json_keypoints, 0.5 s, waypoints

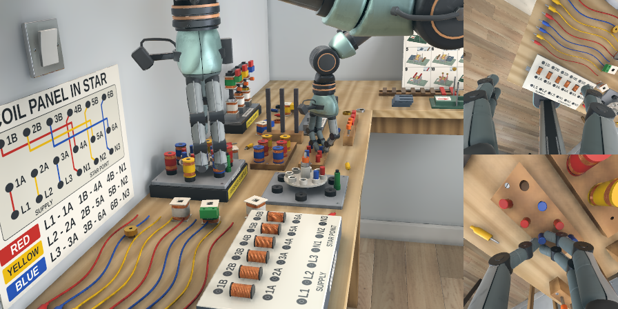R 239 -525 833, 0 0 -100, 44 -90 0, 1, tips 0 -9 145, 12 13 147, -12 5 145. L 599 128 1081, 0 0 -100, 0 -100 0, 126, tips 0 75 145, 12 -74 147, -12 -74 147. Base. Camera 639 792 1288, -10 -94 -32, -99 13 -5
{"right": {"points": [238.5, -524.9, 952.7, 234.3, -515.6, 832.7, 243.5, -534.3, 832.7], "thumb": [0.0, -9.3, 144.7], "index": [11.5, 12.8, 146.9], "middle": [-11.5, 4.5, 144.7]}, "left": {"points": [599.2, 128.1, 1201.1, 599.0, 55.2, 1081.0, 598.8, 201.3, 1081.1], "thumb": [0.0, 75.1, 145.4], "index": [11.5, -74.1, 146.5], "middle": [-11.5, -74.1, 146.5]}, "base": [0.0, 0.0, 0.000]}

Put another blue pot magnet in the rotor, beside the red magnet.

{"right": {"points": [245.2, -503.0, 997.1, 241.0, -494.9, 877.0, 251.7, -511.9, 877.2], "thumb": [0.0, -4.5, 142.8], "index": [11.5, 4.8, 144.0], "middle": [-11.5, 4.1, 144.5]}, "left": {"points": [599.0, 128.1, 1201.1, 598.9, 55.1, 1081.1, 598.6, 201.2, 1081.2]}, "base": [-0.1, 0.0, 0.000]}
